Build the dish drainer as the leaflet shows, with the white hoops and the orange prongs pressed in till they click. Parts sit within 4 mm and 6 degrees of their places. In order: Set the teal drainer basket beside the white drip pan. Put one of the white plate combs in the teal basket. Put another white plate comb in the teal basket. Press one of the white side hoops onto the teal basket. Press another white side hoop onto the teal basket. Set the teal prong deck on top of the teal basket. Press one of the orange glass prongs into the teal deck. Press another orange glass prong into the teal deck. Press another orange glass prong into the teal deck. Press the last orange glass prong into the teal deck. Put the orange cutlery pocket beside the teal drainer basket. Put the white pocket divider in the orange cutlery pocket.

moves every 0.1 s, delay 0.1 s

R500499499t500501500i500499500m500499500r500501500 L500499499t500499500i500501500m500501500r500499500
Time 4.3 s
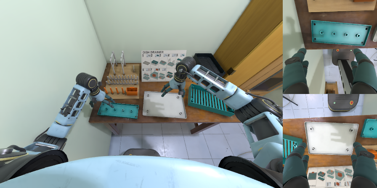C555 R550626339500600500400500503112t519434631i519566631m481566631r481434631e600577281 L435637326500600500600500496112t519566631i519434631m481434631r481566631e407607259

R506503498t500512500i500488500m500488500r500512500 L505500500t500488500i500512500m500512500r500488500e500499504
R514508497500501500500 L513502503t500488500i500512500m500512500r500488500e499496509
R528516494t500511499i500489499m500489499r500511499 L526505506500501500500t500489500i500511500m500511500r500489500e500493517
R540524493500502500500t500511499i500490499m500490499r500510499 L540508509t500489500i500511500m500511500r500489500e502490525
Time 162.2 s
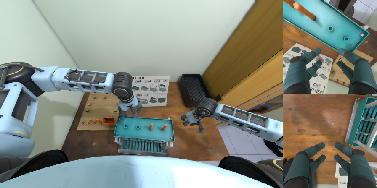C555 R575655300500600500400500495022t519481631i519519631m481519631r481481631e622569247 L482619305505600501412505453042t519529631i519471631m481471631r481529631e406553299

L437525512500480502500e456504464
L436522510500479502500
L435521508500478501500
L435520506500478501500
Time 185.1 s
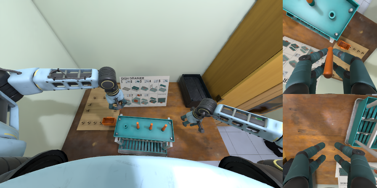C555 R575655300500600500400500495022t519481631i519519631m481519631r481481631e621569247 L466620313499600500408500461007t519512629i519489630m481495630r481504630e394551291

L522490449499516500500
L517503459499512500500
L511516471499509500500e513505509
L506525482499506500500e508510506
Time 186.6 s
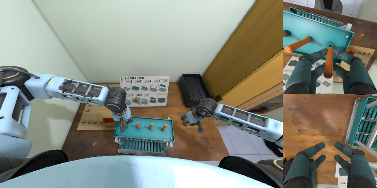C555 R575655300500600500400500495022t519481631i519519631m481519631r481481631e622569248 L475627294499600500402499482007t519512629i519489630m481495630r481504630e401554296

hold
L498503498501500498500
L498505498501500496500
L498509498502500495500
L498510498502500495500i501544459
L498512498
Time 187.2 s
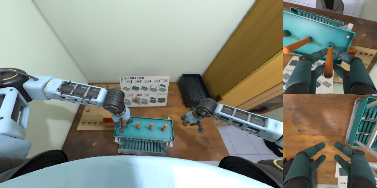C555 R575655300500600500400500495022t519481631i519519631m481519631r481481631e622569248 L475628294503600500402503482007t519512629i519489630m481495630r481504630e399555295

L499512498
hold
L500504499
hold
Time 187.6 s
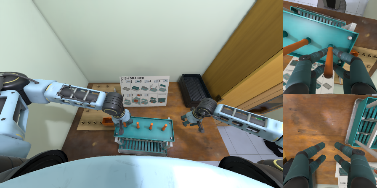C555 R575655300500600500400500495022t519481631i519519631m481519631r481481631e622569248 L475632294505600502402505482007t519512629i519489630m481495630r481504630e398557294

hold
hold
L499502499i501545456m500544454r500457455
L499504499
L499506499t499470481i501545456
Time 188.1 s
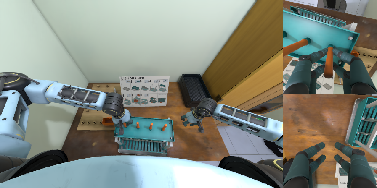C555 R575655300500600500400500495022t519481631i519519631m481519631r481481631e622569248 L475633294505600502402505482007t519512629i519490630m481495630r481504630e398558294

L499507499
L499509500
L499511500
L499512500t500469480i500544459
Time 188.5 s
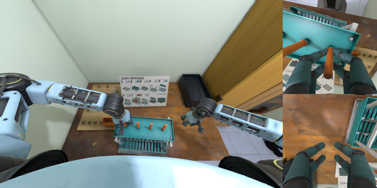C555 R575655300500600500400500495022t519481631i519519631m481519631r481481631e622569248 L475634294505600502402506482006t518513629i519490630m481495630r481504630e398558294

L499514500
L499514500
L499515500
L499514500
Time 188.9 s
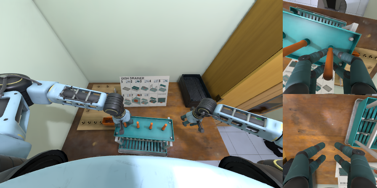C555 R575655301500600500400500495022t519481631i519519631m481519631r481481631e622569249 L475635295506600501402506482006t518512628i519490629m481495630r481504630e398559295

L499513500
L499510500
L499506500
L499502500
L499499500
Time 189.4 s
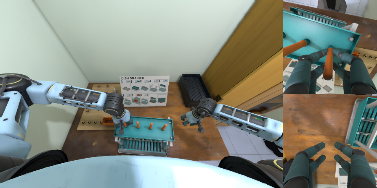C555 R575655300500600500400500495022t519481631i519519631m481519631r481481631e622569249 L475634294506600500402506482006t518512628i519490629m481495630r481504630e398559294

L499497500
L499496500
Le501493502
hold
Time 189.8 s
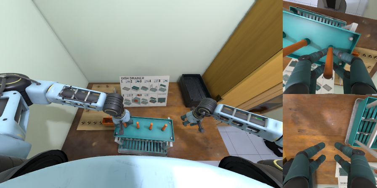C555 R575655300500600500400500495022t519481631i519519631m481519631r481481631e622569248 L475633294505600501402505482007t518512628i519489629m481495630r481504630e398558294

hold
hold
hold
L499501500t500476486i500538472m500538468r500463468
L499502500t500491496i500515493m500515492r500485492
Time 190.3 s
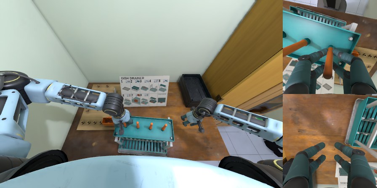C555 R575654300500600500400500495022t519481631i519519631m481519631r481481631e622568248 L475633294505600502402505482007t518512628i519489629m481495630r481504630e398557294

L499503500t500501500i500499500m500499500r500501500
Lt500503500i500497500m500497500r500503500
Lt500504500i500496500m500495500r500505500
Lt500513502i500488500m500483500r500517500
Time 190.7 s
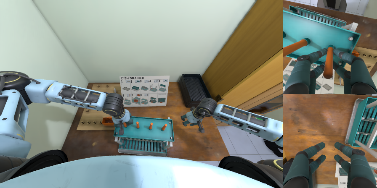C555 R575655300500600500400500495022t519481631i519519631m481519631r481481631e622568248 L475634294505600502402505482013t518515628i519486630m481492631r481507631e398557294

L500501499t500515502i500488500r500517500
Lt500508502i500492501r500513500
Lt500499501m500494500
hold
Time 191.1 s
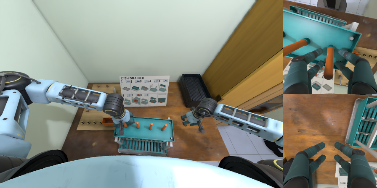C555 R575655300500600500400500495022t519481631i519519631m481519631r481481631e622568248 L475634294505600502402505482036t518528631i519476631m481477631r481523631e399557294

L499495499t500496500i500503500m500502500r500498500
L499486499i500504499m500505498r500496499
L499473499t500488496i500519494m500521493r500480494
L499459498t500495499i500507498m500508498r500493498
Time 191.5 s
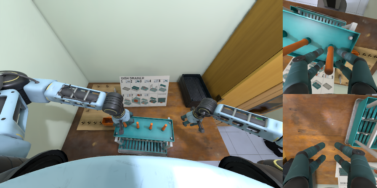C555 R575655300500600500400500495022t519481631i519519631m481519631r481481631e622568248 L475631294505600502402506482029t518523631i519478630m481479630r481521630e398557294

L499450498t500488496i500518494m500517494r500483494
L499446498t500505502i500492503m500490503r500509503
L498450501i500490504
L497459505499497500500i500488504m500487504
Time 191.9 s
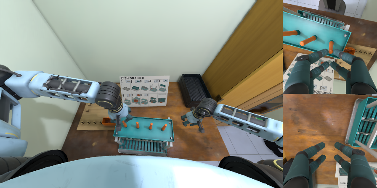C555 R575655300500600500400500495022t519481631i519519631m481519631r481481631e622568248 L475615294505600502402506482014t518517629i519486629m481488628r481512628e396550293

L494473513499494501500i500494501
L491487524499491501500i500498500
L486501536500488501500
L483513546500485500500e494504495
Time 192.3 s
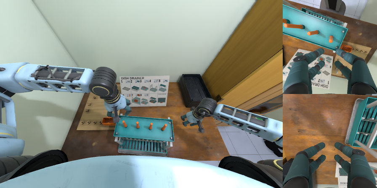C555 R575655300500600500400500495022t519481631i519519631m481519631r481481631e622568248 L473607300505600501403505475027t518522631i519478631m481479631r481521631e395546291

L481523551500481500500e498507498
L479529552500479501500
L477533549500477501500
L474535545501476501500
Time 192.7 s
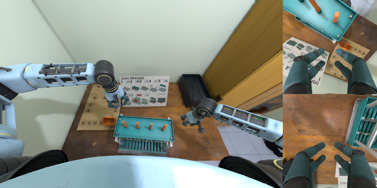C555 R575655300500600500400500495022t519481631i519519631m481519631r481481631e622569248 L467614316504600501411504455027t518522631i519478631m481479631r481521631e393548290

L471535536501477501500
L467535524501478501500
L464533509501478501500
L462530493500478501500
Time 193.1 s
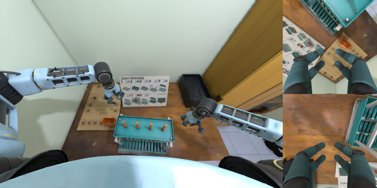C555 R575655300500600500400500495022t519481631i519519631m481519631r481481631e622568247 L457626328502600502425503433027t518522631i519478631m481479631r481521631e392553289

L461528481500477500500
L462528472500477500500
L464532468500477500500e479505471
L467537469499477501500
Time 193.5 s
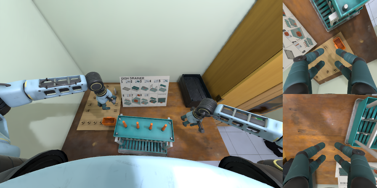C555 R575655300500600500400500495022t519481631i519519631m481519631r481481631e622568248 L445636322502600502445503416027t518522631i519478631m481479631r481521631e385556281

L472543472499477501500
L476550476499477500500
L480556479499477500500
L483560483499477500500
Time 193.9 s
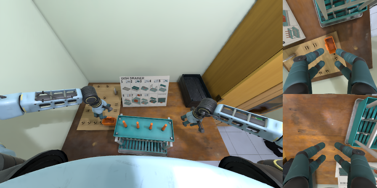C555 R575655300500600500400500495022t519481631i519519631m481519631r481481631e622569248 L436651314501600501470501405027t518522631i519478631m481479631r481521631e381559274

L488560487499480500500
L493557491500483500500
L496549494500486500500
L498538497500490500500e513518510
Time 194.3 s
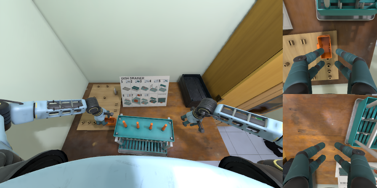C555 R575655300500600500400500495022t519481631i519519631m481519631r481481631e622569248 L432671310500600500492500400027t518522631i519478631m481479631r481521631e383566275

L499525498500494500500e510512508
L500513499501497500500e505504505
hold
hold
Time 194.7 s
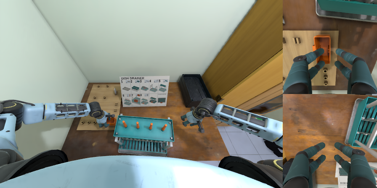C555 R575655300500600500400500495022t519481631i519519631m481519631r481481631e622568248 L431679310500600500500500400027t518522631i519478631m481479631r481521631e386571277

hold
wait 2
L500508499t500496500i500505500m500504500r500496500
L500517499499500500500
L500526498t501496500i500505500m500504500r500496500
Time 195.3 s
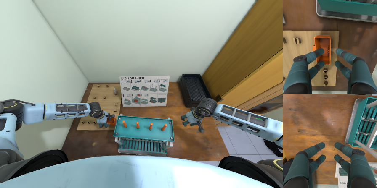C555 R575655300500600500400500495022t519481631i519519631m481519631r481481631e622569248 L431680310500600500500500400026t518521631i519479631m481479631r481520631e386571277

L500528499t501496500i500505500m500504500r500496500
L500525498t500496500i500505500m500504500r500496500
L500519499t500496500i500505500m500504500r500496500
L500512499t500496500i500505500m500504500r500496500
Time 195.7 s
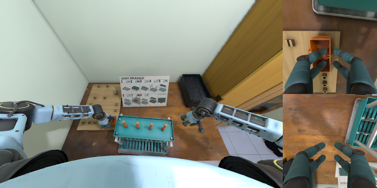C555 R575655300500600500400500495022t519481631i519519631m481519631r481481631e622569248 L431689309500600499500499400014t519515631i519485631m481484631r481515631e390576279

Lt500496500i500505500m500504500r500496500
Lt500496500i500505500m500504500r500496500
Lt500496500i500505500m500504500r500496500
Lt500496500i500505500m500504500r500496500
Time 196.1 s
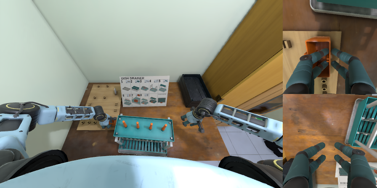C555 R575655300500600500400500495022t519481631i519519631m481519631r481481631e622568248 L431692309500600499500499400003t519511631i519491631m481489631r481511631e392578280

Lt500499500i500501500m500504500r500496500
Lt500501500m500504500r500500501
Lt500493497i500513494m500510495r500490495
L499498499t500478488i500532479m500529481r500470480
L500496499t500468477i500544460m500541462r500457460
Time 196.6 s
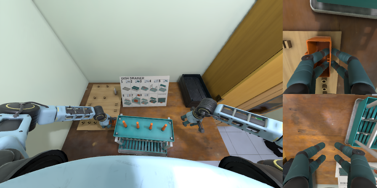C555 R575655300500600500400500495022t519481631i519519631m481519631r481481631e622569248 L431692309500600500500500400000t519509631i519493631m481493631r481508631e392578280

L500492499t500466474i500545453m500543457r500455455
L500488499r500456456
L499483500t500468475
L500477499
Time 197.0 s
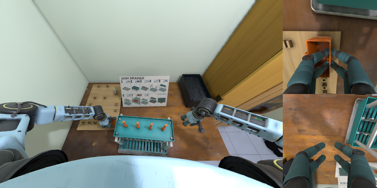C555 R575655300500600500400500495022t519481631i519519631m481519631r481481631e622569248 L431690309500600500500500400000t519506630i519495631m481494630r481506630e391577279

L499476496
L498478489
L496484477
L495489462e485490483
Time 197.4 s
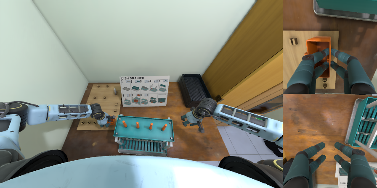C555 R575655300500600500400500495022t519481631i519519631m481519631r481481631e622569248 L431682308500600500500500400000t519506630i519495631m481494630r481506630e387573277

L494494449500501500500
L494496440
L495497434500501500500
L498496431
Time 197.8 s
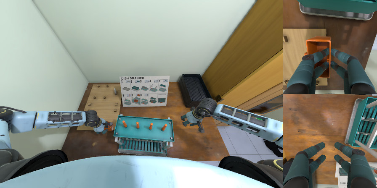C555 R575655300500600500400500495022t519481631i519519631m481519631r481481631e622569248 L429680294500600500499500400000t519506630i519495631m481494630r481506630e381570270

L502496431500502500500
L507495432
L513494433499502500500e496503485
L520493435e500509492
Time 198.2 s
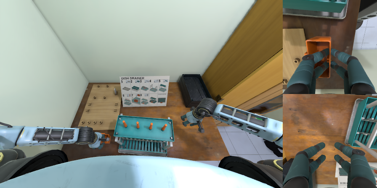C555 R575655300500600500400500495022t519481631i519519631m481519631r481481631e622569248 L429679271500600500498500400000t519506630i519495631m481494630r481506630e377569260

L528492439e506518497
L537491445500501500500e510528498
L546490453500502500500e518538502
L554490462e527546508
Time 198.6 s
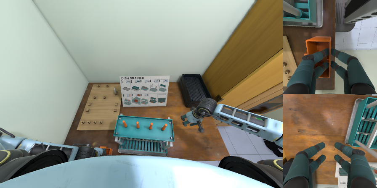C555 R575655300500600500400500495022t519481631i519519631m481519631r481481631e622569248 L437676251499600500496500400000t519506630i519495631m481494630r481506630e378574258

L560489472500502499500e536550513
L564489481e544551516
L566489489e551549516
L567489495499501499500t500469476m500543457e556545515
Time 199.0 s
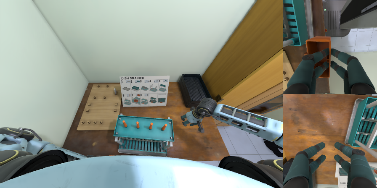C555 R575655300500600500400500495022t519481631i519519631m481519631r481481631e622569248 L456673241500600500494500400000t519506630i519495631m481494630r481506630e388590261

L567489501e559539513
L566489505500502499500e561533511
L563490509e559526509
L558491510e555520507
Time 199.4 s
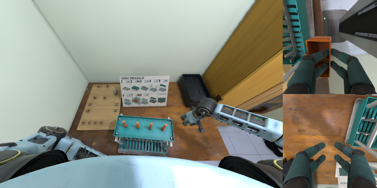C555 R575655300500600500400500495022t519481631i519519631m481519631r481481631e622569248 L478670240500600499493499400000t519506630i519495631m481494630r481506630e407604266

L548494510
L535498508
L522507508
L511519509
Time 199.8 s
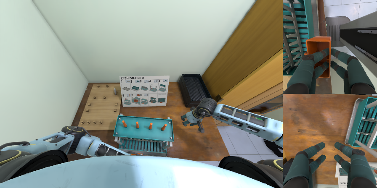C555 R575655300500600500400500495022t519481631i519519631m481519631r481481631e621569248 L495668244500600499492499400000t519506630i519495631m481494630r481506630e423610268

L504527509
L501528508
L499522506
L499513503
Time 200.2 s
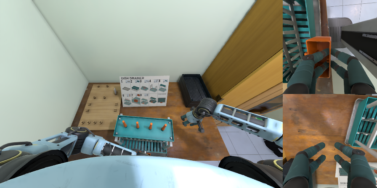C555 R575655300500600500400500495022t519481631i519519631m481519631r481481631e621569248 L499675247500600499492499400000t519506630i519495631m481494630r481506630e426611267

hold
hold
hold
hold
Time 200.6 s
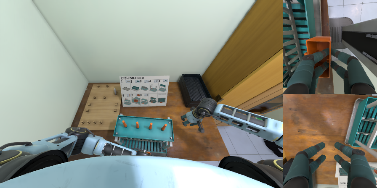C555 R575655300500600500400500495022t519481631i519519631m481519631r481481631e621569248 L499678248500600500492500400000t519506630i519495631m481494630r481506630e426611267

L499502501499500501500
L499505504498500501500
L499508505
L499509504e502498504
L499510502499500500500
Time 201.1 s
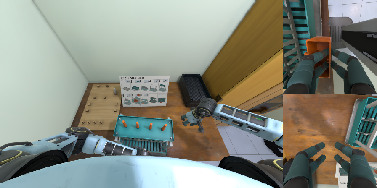C555 R575655300500600500400500495022t519481631i519519631m481519631r481481631e621569248 L499680249499600498492498400000t519506630i519495631m481494630r481506630e426611267

L499509500
L499506500
hold
hold
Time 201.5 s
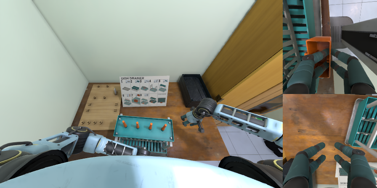C555 R575655300500600500400500495022t519481631i519519631m481519631r481481631e621569248 L499683249499600497492497400000t519506630i519495631m481494630r481506630e427611268

Lt500469477m500543456
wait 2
L500504499501500500500
L500509499
L499512498502500500500
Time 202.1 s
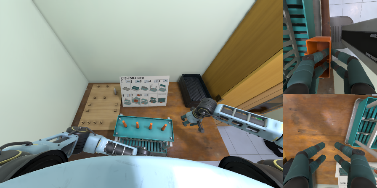C555 R575655300500600500400500495022t519481631i519519631m481519631r481481631e621569248 L499684249499600497492497400000t519506630i519495631m481494630r481506630e427611268

L499511498
L499507499
hold
L499501499
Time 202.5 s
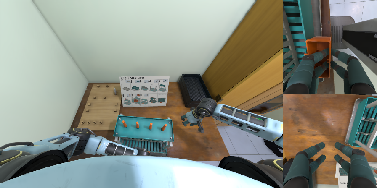C555 R575655300500600500400500495022t519481631i519519631m481519631r481481631e621569248 L499687249499600499492499400000t519506630i519495631m481494630r481506630e428612266

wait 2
Lt500483491i500529481m500527482r500473482
L499499499t500499500i500499500m500501500r500501500
Lt500502500i500498500m500498500r500502500
Lt500504500i500496500m500496500r500504500
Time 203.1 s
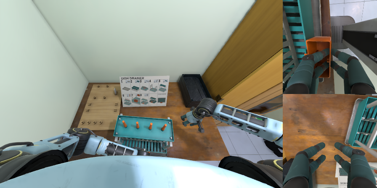C555 R575655300500600500400500495022t519481631i519519631m481519631r481481631e621569248 L499688249499600499492499400000t519507630i519494631m481494630r481507630e427612266

Lt500509500i500490500m500491500r500508500
Lt500510500i500488499m500490500r500509500
Lt500506500i500492499m500493500
Lt500502501i500497500
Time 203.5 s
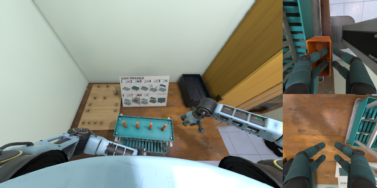C555 R575655300500600500400500495022t519481631i519519631m481519631r481481631e621569248 L499687249499600499492499400015t519516630i519485631m481486631r481515631e427612266

L500494499t500506500i500494500m500493500r500507500
L500485499t500506500
L499475499t500505500
L499468499
